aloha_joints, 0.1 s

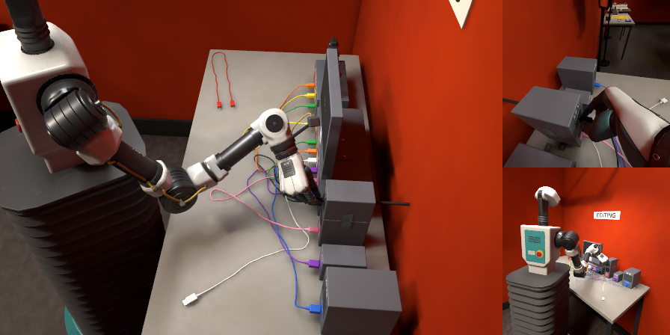R joints 27 5 91 -44 -104 121, 495 -404 168, 52 -30 -80, -58 -81 -7, 0, tips 11 38 123, 15 61 126, 7 45 62, -10 43 56, -22 42 51. Torso joints 366. Base. Camera -6 -987 1089, 32 60 -73, 88 -47 0
[0.466, 0.084, 1.596, -0.767, -1.822, 2.117, 0.00, 0.011, 0.038, 0.123, 0.015, 0.061, 0.126, 0.007, 0.045, 0.062, -0.010, 0.043, 0.056, -0.022, 0.042, 0.051, 0.366, 0.000, 0.000, 0.000]

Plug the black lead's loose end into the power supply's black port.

[0.481, 0.085, 1.561, -0.754, -1.798, 2.148, 0.00, 0.019, 0.069, 0.107, 0.022, 0.025, 0.107, 0.007, 0.046, 0.063, -0.010, 0.043, 0.056, -0.021, 0.041, 0.051, 0.366, 0.000, 0.000, 0.000]
